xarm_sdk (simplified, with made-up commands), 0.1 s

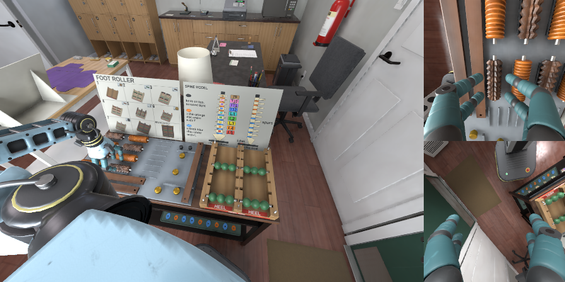R 316 -301 315, 0 0 -100, 16 99 0, 112, tips 19 -66 131, 19 66 131, -19 66 131, -19 -66 131. L 182 583 69, 0 0 -100, 91 41 0, 36, tips 18 26 131, 19 -26 131, -19 -26 131, -19 26 131. Base. Head 33 49. Camera 116 43 606, 55 36 -75, 55 -84 0
right.set_servo_cartesian([315.8, -300.5, 315.0, 179.9, 0.0, 170.9])
right.set_gripper_position(850)
right.move_thumb(18.6, -65.8, 131.2)
right.move_index(18.6, 65.7, 131.2)
right.move_middle(-18.6, 65.7, 131.2)
right.move_ring(-18.6, -65.7, 131.2)
left.set_servo_cartesian([181.6, 583.3, 69.0, -179.8, -0.2, 114.1])
left.set_gripper_position(273)
left.move_thumb(18.1, 26.0, 130.6)
left.move_index(18.6, -26.0, 130.7)
left.move_middle(-18.6, -25.9, 130.9)
left.move_ring(-18.6, 26.4, 131.2)
base.move(0.0, 0.0, 0.0)
head.move(33.2, 48.7)

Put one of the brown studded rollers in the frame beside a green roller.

right.set_servo_cartesian([316.0, -300.4, 315.0, 179.8, 0.0, 170.9])
left.set_servo_cartesian([183.2, 579.9, 44.6, -179.8, -0.2, 114.1])
left.set_gripper_position(313)
left.move_thumb(18.1, 28.9, 130.6)
left.move_index(18.6, -29.0, 130.6)
left.move_middle(-18.6, -28.8, 130.9)
left.move_ring(-18.6, 28.4, 131.2)
base.move(0.1, -0.2, 0.0)
